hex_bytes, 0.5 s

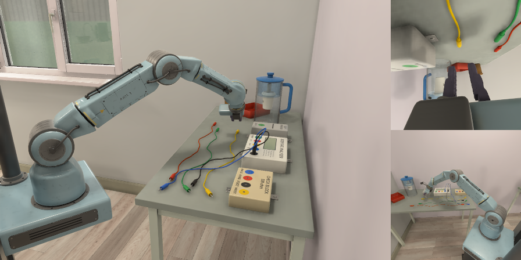R 195 401 1227, 21 76 61, -96 6 26, 21. Base. Camera 1268, 0 35 94, 100 0 0

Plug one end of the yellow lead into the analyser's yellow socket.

8667B8929817718908B40800800800
